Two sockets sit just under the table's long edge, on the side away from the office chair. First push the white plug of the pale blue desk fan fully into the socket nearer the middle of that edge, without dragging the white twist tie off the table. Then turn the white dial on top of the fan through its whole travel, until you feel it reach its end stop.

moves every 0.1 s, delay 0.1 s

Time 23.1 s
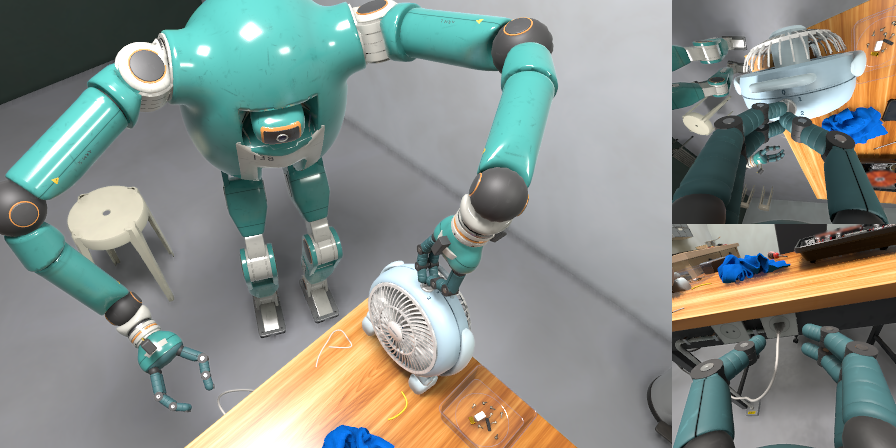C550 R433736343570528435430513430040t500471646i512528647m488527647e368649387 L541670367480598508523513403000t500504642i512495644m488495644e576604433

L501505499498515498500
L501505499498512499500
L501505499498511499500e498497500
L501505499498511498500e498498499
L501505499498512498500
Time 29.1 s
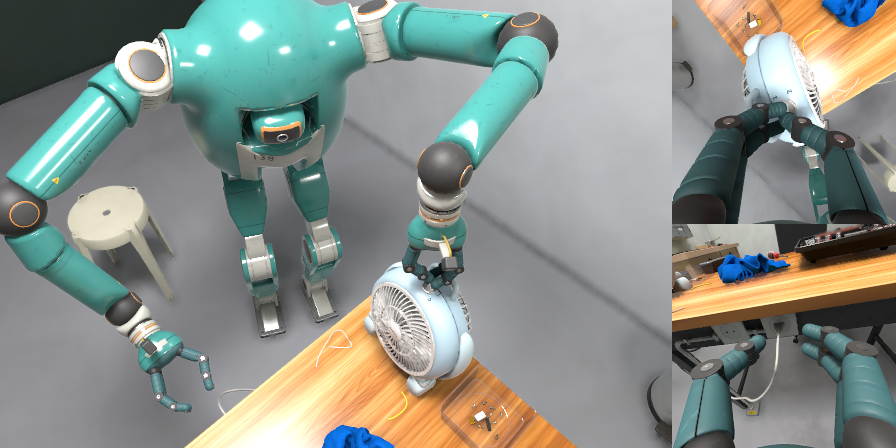C550 R433736343570528435430513430040t500471646i512528647m488527647e368648387 L542670368506599489400505493000t500504641i512495644m488495644e579603436

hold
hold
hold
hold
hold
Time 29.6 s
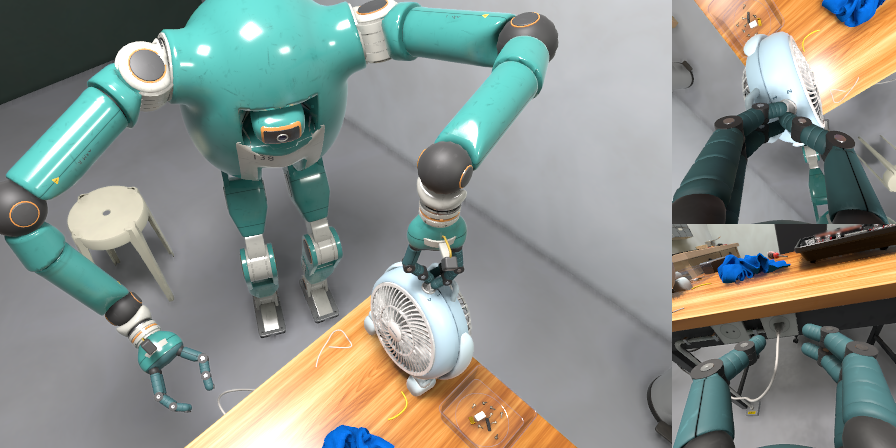C550 R433736343570528435430513430040t500471646i512528647m488527647e368648387 L542670368506599489400505493000t500504641i512495644m488495644e579603436

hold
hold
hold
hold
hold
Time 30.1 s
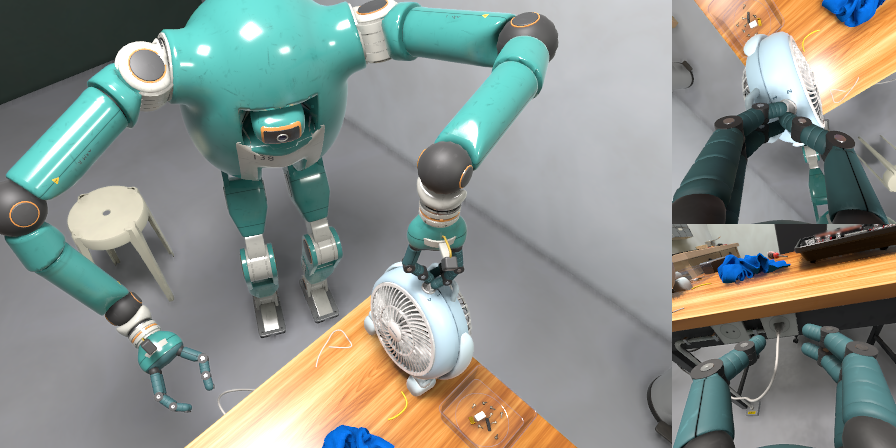C550 R433736343570528435430513430040t500471646i512528647m488527647e368648387 L542670368506599489400505493000t500504641i512495644m488495644e579603436

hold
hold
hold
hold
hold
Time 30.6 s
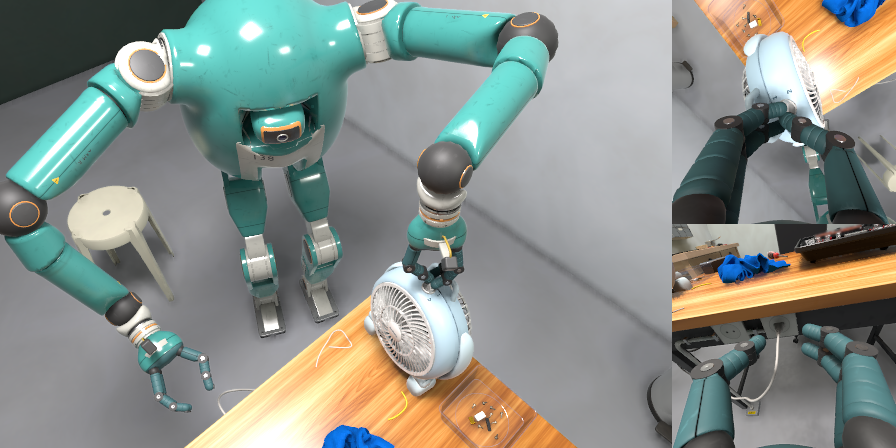C550 R433736343570528435430513430040t500471646i512528647m488527647e368648387 L542670368506599489400505493000t500504641i512495644m488495644e579603436

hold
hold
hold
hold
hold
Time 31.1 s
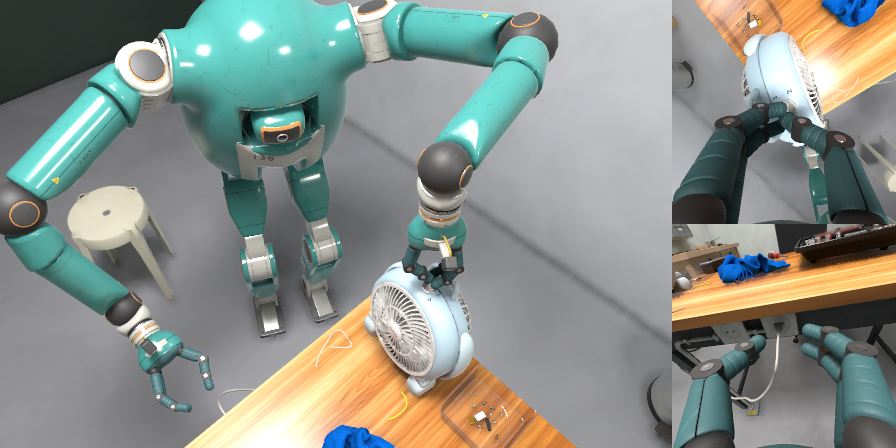C550 R433736343570528435430513430040t500471646i512528647m488527647e368648387 L542670368506599489400505493000t500504641i512495644m488495644e579603436

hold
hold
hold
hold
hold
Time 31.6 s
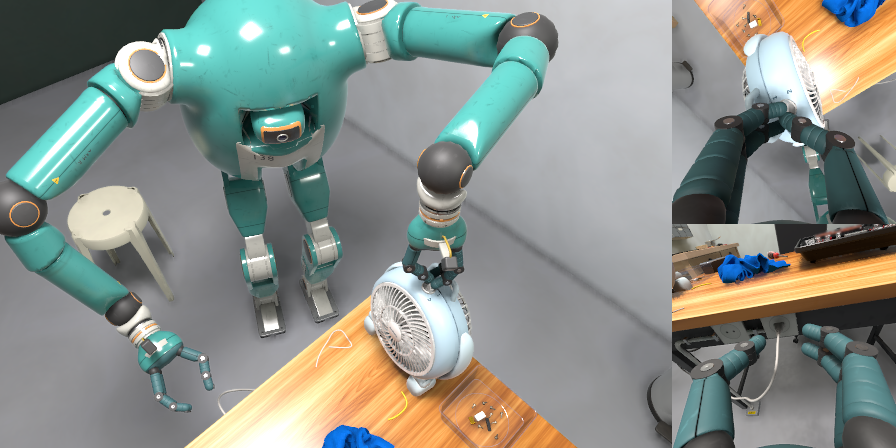C550 R433736343570528435430513430040t500471646i512528647m488527647e368648387 L542670368506599489400505493000t500504641i512495644m488495644e579603436

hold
L499500500t500485490i500513492m500513492
L498499499t500501499i500498499m500499499
L498496499t500518504i500484502m500484502
L498493499t500523504i500481502m500481502
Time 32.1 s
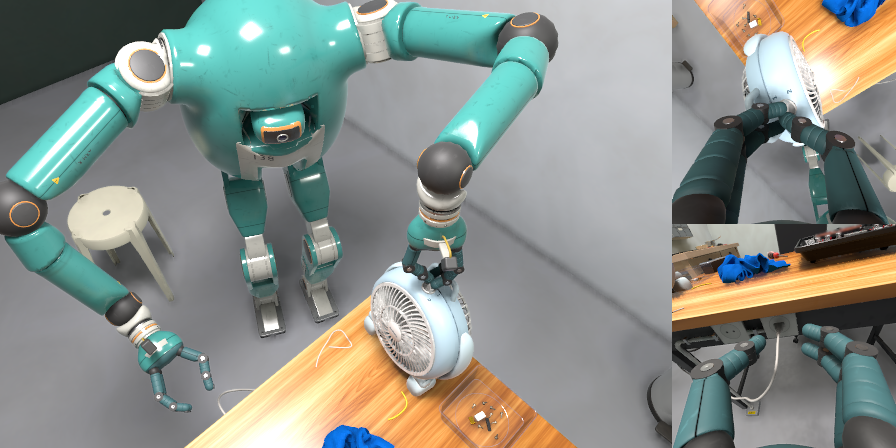C550 R433736343570528435430513430040t500471646i512528647m488527647e368648387 L542670368506599490400505493000t500504641i512494644m488494644e579602436

L499490498i500483502m500482502
L499488498t500509501i500491501m500491501
L499485499
L499482499
L500479500
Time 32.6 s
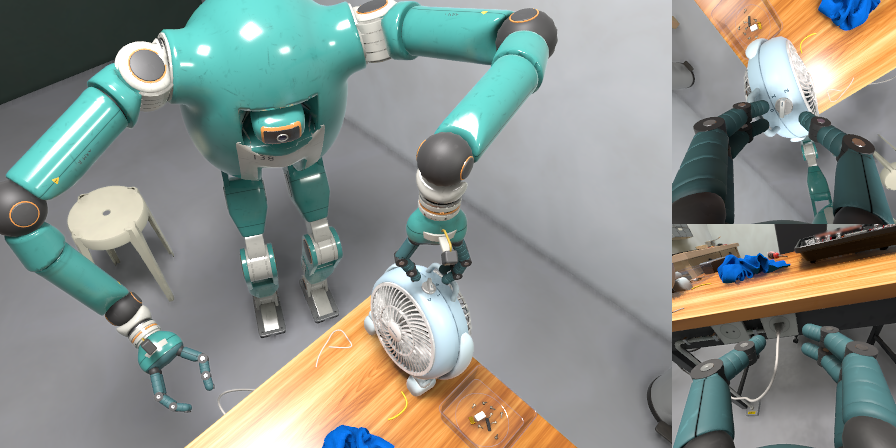C550 R433736343570528435430513430040t500471646i512528647m488527647e368648387 L541664367506599489400505493033t500525645i512476647m488475646e578600436

L500479500
L500479499
L499482499
L500485500
L500490500
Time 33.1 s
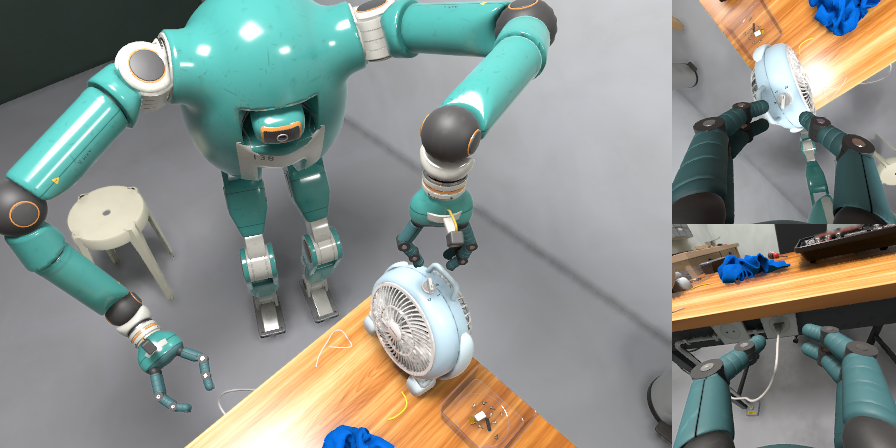C550 R433736343570528435430513430040t500471646i512528647m488527647e368648387 L541653367505599489400505493033t500525645i512476647m488475646e576596437

L500494500
hold
L500499500
hold
hold
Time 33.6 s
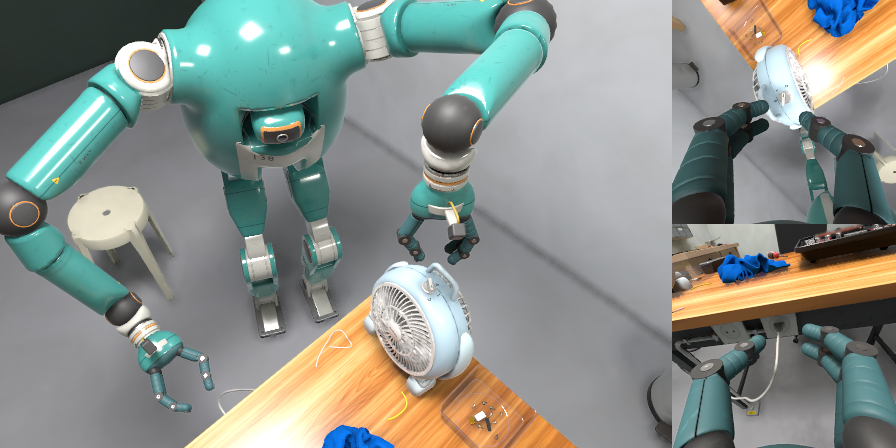C550 R433736343570528435430513430040t500471646i512528647m488527647e368648387 L541651367505599490400505493033t500525645i512476647m488475646e576595437

hold
hold
hold
hold
hold
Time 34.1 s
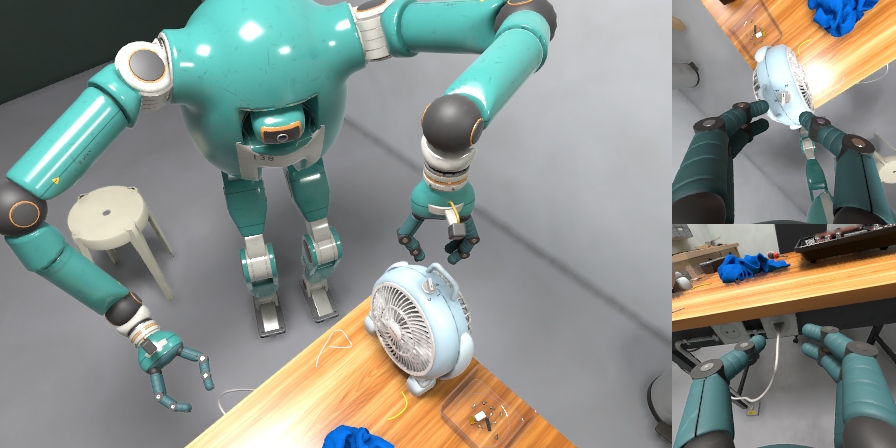C550 R433736343570528435430513430040t500471646i512528647m488527647e368648387 L541651367505599489400505493033t500525645i512476647m488475646e576595437

hold
hold
hold
hold
hold
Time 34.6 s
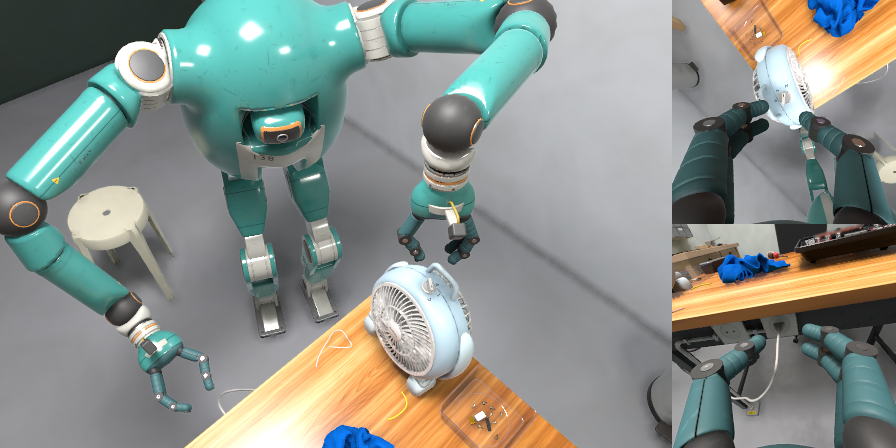C550 R433736343570528435430513430040t500471646i512528647m488527647e368648387 L541651367505599490400505493033t500525645i512476647m488475646e576596437

hold
hold
hold
hold
hold
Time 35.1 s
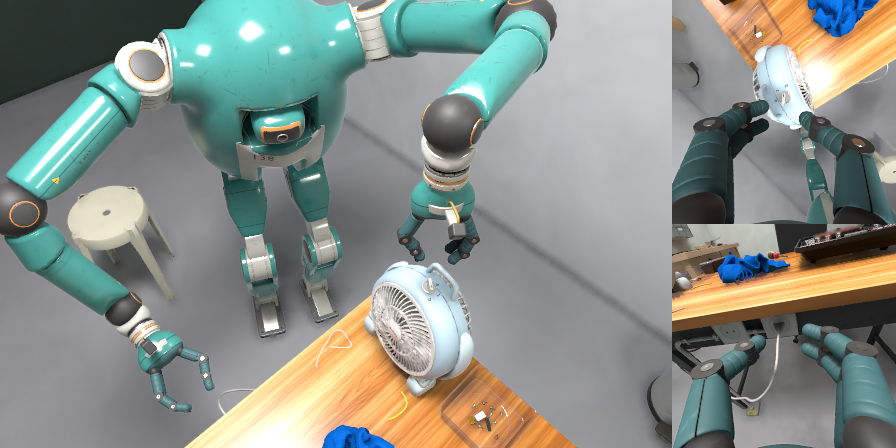C550 R433736343570528435430513430040t500471646i512528647m488527647e368648387 L541651367505599490400505493033t500525645i512476647m488475646e576596437

hold
hold
hold
hold
hold
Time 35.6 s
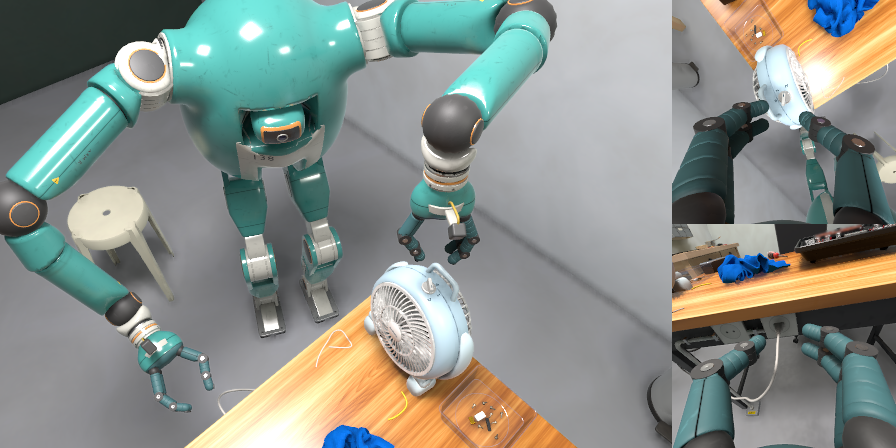C550 R433736343570528435430513430040t500471646i512528647m488527647e368648387 L541651367505599490400505493033t500525645i512476647m488475646e576596437

hold
hold
hold
hold
hold
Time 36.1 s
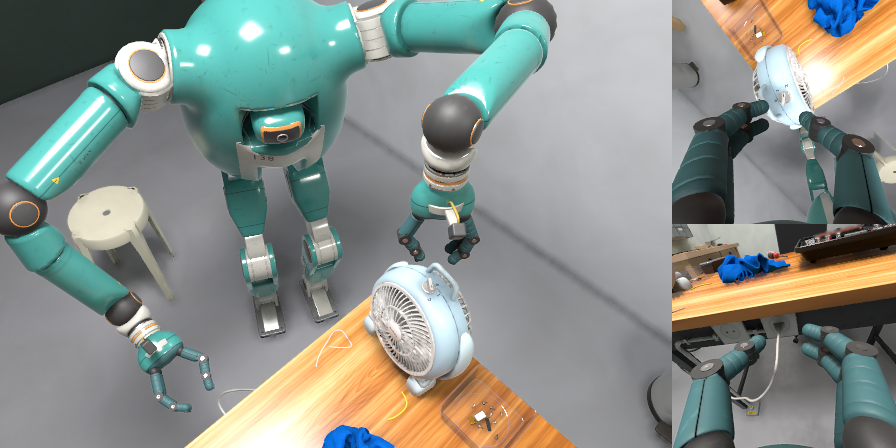C550 R433736343570528435430513430040t500471646i512528647m488527647e368648387 L541651367505599490400505493033t500525645i512476647m488475646e576596437

hold
hold
hold
hold
hold
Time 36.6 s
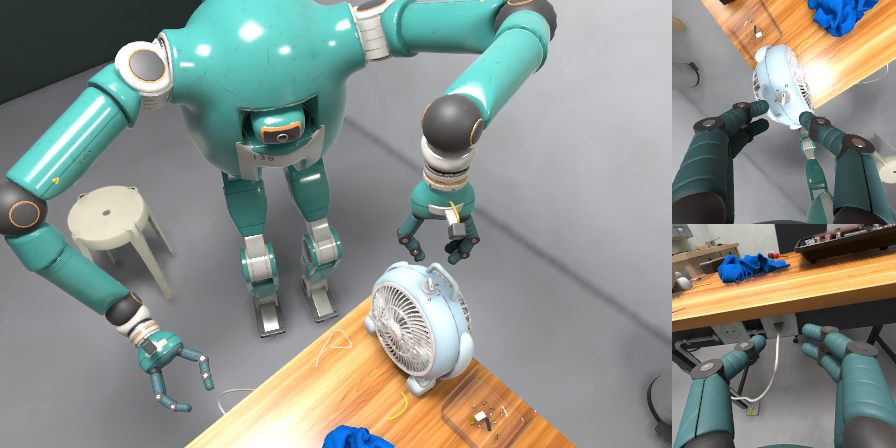C550 R433736343570528435430513430040t500471646i512528647m488527647e368648387 L541651367505599490400505493033t500525645i512476647m488475646e576596437

hold
hold
hold
hold
hold
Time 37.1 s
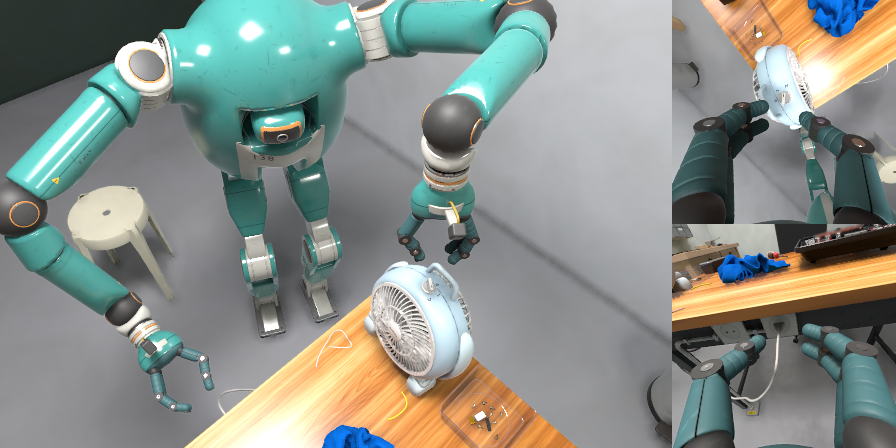C550 R433736343570528435430513430040t500471646i512528647m488527647e368648387 L541651367505599490400505493033t500525645i512476647m488475646e576596437

hold
hold
hold
hold
hold
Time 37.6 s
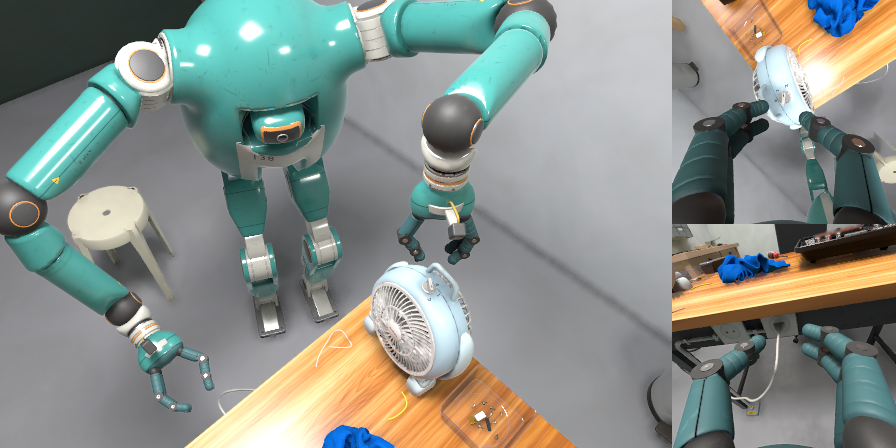C550 R433736343570528435430513430040t500471646i512528647m488527647e368648387 L541651367505599490400505493033t500525645i512476647m488475646e576596437

hold
hold
hold
hold
hold
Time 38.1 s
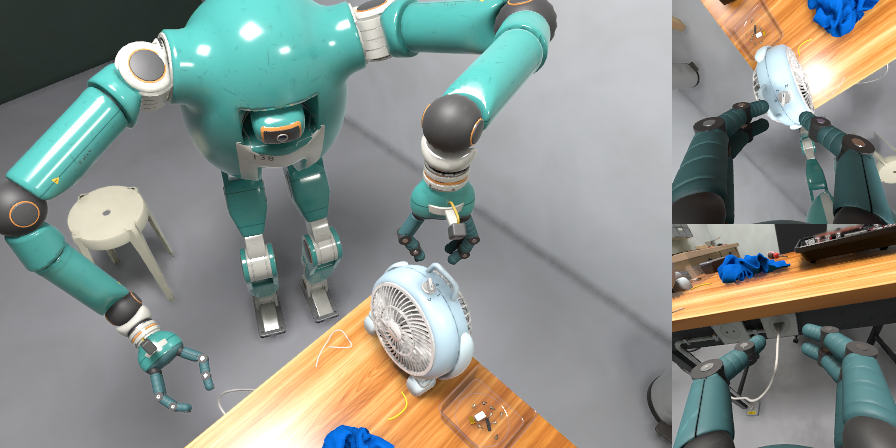C550 R433736343570528435430513430040t500471646i512528647m488527647e368648387 L541651367505599490400505493033t500525645i512476647m488475646e576596437

done
